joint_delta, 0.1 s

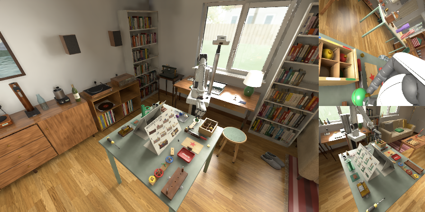R joints -12 1 134 -96 0 67, 576 107 155, 25 -25 -94, 81 58 6, 0, tips 21 51 177, 23 80 179, 9 63 97, -14 58 86, -30 57 78. Torso joints 581. Base. Camera 1767 191 1064, -76 -34 -56, -40 92 -1

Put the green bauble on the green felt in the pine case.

R414537454614621417500t501504499i501496499m500500500r500500500l500500500 B500500500
